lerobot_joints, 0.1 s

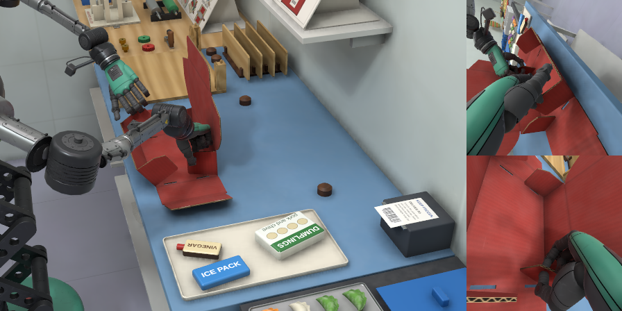R joints 78 47 -86 97 71 -41 -17, 564 -101 39, 23 -9 -97, 43 90 2, 0, tips 18 37 106, 20 51 106, 6 45 63, -10 43 56, -22 42 51. L joints 93 72 -105 124 81 -28 -49, 463 148 79, 51 0 -86, 0 100 -1, 0, tips 64 -96 80, 23 -70 100, 4 -72 105, -13 -67 100, -31 -60 86. Torso joints 225. Base. Camera 236 -1527 975, 24 81 -53, 96 -29 -1
{"right_j1.pos": 78.3, "right_j2.pos": 47.0, "right_j3.pos": -86.0, "right_j4.pos": 96.6, "right_j5.pos": 71.4, "right_j6.pos": -40.6, "right_j7.pos": -16.7, "right_grip.pos": 0, "right_thumb_x.pos": 17.6, "right_thumb_y.pos": 36.6, "right_thumb_z.pos": 105.9, "right_index_x.pos": 19.6, "right_index_y.pos": 50.7, "right_index_z.pos": 106.5, "right_middle_x.pos": 6.3, "right_middle_y.pos": 44.9, "right_middle_z.pos": 62.7, "right_ring_x.pos": -10.0, "right_ring_y.pos": 42.7, "right_ring_z.pos": 55.9, "right_little_x.pos": -21.8, "right_little_y.pos": 41.9, "right_little_z.pos": 50.7, "left_j1.pos": 93.5, "left_j2.pos": 72.2, "left_j3.pos": -104.5, "left_j4.pos": 124.1, "left_j5.pos": 81.2, "left_j6.pos": -28.3, "left_j7.pos": -48.8, "left_grip.pos": 0, "left_thumb_x.pos": 64.3, "left_thumb_y.pos": -95.9, "left_thumb_z.pos": 79.7, "left_index_x.pos": 23.0, "left_index_y.pos": -69.9, "left_index_z.pos": 99.6, "left_middle_x.pos": 4.4, "left_middle_y.pos": -72.1, "left_middle_z.pos": 105.3, "left_ring_x.pos": -13.1, "left_ring_y.pos": -67.5, "left_ring_z.pos": 99.9, "left_little_x.pos": -30.5, "left_little_y.pos": -60.2, "left_little_z.pos": 86.3, "t1.pos": 225.4, "forward.pos": 0.0, "left.pos": 0.0, "turn_left.pos": 0.0}

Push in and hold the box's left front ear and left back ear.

{"right_j1.pos": 78.0, "right_j2.pos": 46.7, "right_j3.pos": -86.3, "right_j4.pos": 96.1, "right_j5.pos": 71.5, "right_j6.pos": -40.5, "right_j7.pos": -16.8, "right_grip.pos": 0, "right_thumb_x.pos": 19.8, "right_thumb_y.pos": 52.0, "right_thumb_z.pos": 96.9, "right_index_x.pos": 22.4, "right_index_y.pos": 37.5, "right_index_z.pos": 97.1, "right_middle_x.pos": 6.2, "right_middle_y.pos": 44.8, "right_middle_z.pos": 63.7, "right_ring_x.pos": -10.1, "right_ring_y.pos": 42.9, "right_ring_z.pos": 55.8, "right_little_x.pos": -21.4, "right_little_y.pos": 41.9, "right_little_z.pos": 50.6, "left_j1.pos": 94.1, "left_j2.pos": 67.1, "left_j3.pos": -102.7, "left_j4.pos": 116.1, "left_j5.pos": 95.4, "left_j6.pos": -34.4, "left_j7.pos": -56.2, "left_grip.pos": 0, "left_thumb_x.pos": 64.5, "left_thumb_y.pos": -96.0, "left_thumb_z.pos": 79.7, "left_index_x.pos": 23.1, "left_index_y.pos": -70.0, "left_index_z.pos": 99.9, "left_middle_x.pos": 4.4, "left_middle_y.pos": -72.2, "left_middle_z.pos": 105.6, "left_ring_x.pos": -13.0, "left_ring_y.pos": -67.5, "left_ring_z.pos": 99.2, "left_little_x.pos": -30.6, "left_little_y.pos": -60.4, "left_little_z.pos": 86.4, "t1.pos": 225.2, "forward.pos": 0.1, "left.pos": 0.0, "turn_left.pos": 0.0}
